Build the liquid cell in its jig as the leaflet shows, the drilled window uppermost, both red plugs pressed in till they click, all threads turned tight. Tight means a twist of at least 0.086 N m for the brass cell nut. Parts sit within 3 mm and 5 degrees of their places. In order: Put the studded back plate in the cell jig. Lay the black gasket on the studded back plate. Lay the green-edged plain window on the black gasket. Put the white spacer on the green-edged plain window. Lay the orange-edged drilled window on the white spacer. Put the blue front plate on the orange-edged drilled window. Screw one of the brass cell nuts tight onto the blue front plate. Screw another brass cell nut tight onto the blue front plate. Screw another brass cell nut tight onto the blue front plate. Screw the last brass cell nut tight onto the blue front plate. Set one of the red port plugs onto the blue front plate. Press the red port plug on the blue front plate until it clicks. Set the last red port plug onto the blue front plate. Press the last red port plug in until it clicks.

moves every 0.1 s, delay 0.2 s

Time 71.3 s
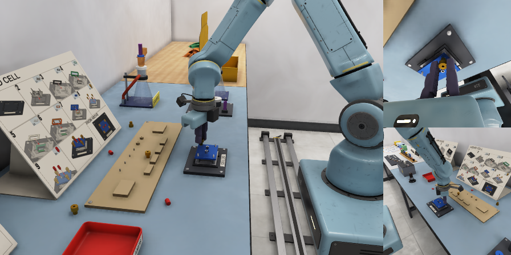C523 R509602464500600500560500580015e561487468

R501501496500553500500e493496479
R500501496500556500500e492496478
R499501496500557500500e492497479
R499501496500557500500
R498501496500558500500
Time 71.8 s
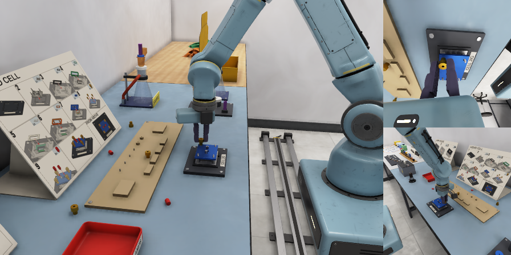C523 R510602463501600499600499503015e559485459

R497501497500557500500
R496501497500557500500
R496501498500557500500
R495501499500557500500
R495501500500556500500
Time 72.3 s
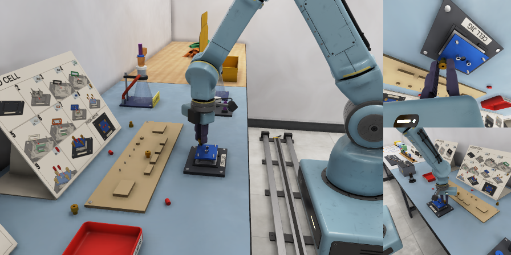C523 R509602461501600499551498414015e556484449

R495501501500557500500
R496501502500557500500
R496501503500558500500
R496501504500557500500
R497501504500556500500
